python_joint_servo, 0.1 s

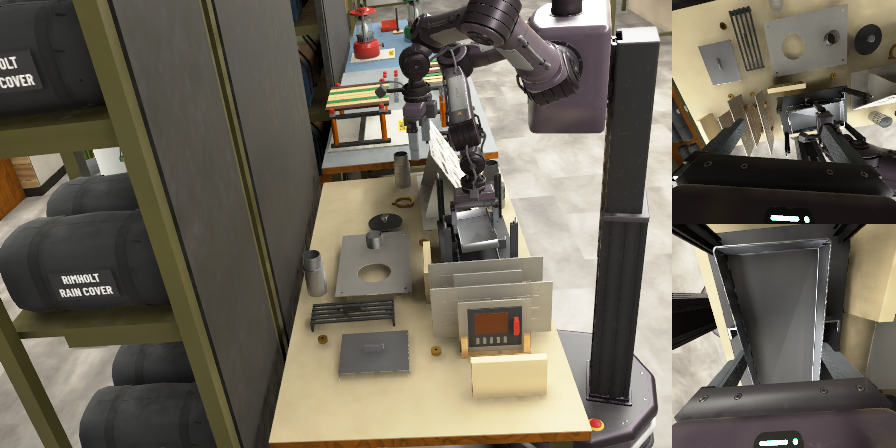R joints 79 -7 -119 95 -64 -14 86, 279 75 122, -1 0 -100, 96 27 -1, 101. L joints -23 134 38 129 -67 34 159, 379 232 441, 0 0 -100, 0 -100 0, 110. Torso joints 840. Base. Camera 3 1669 1061, 36 -80 -48, -93 -33 -14
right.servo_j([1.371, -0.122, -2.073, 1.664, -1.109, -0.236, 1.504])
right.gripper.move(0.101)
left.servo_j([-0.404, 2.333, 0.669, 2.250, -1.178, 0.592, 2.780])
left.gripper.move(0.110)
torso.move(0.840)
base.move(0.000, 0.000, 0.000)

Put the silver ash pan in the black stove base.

right.servo_j([1.370, -0.156, -2.075, 1.648, -1.143, -0.245, 1.540])
right.gripper.move(0.090)
left.servo_j([-0.403, 2.331, 0.668, 2.251, -1.178, 0.590, 2.779])
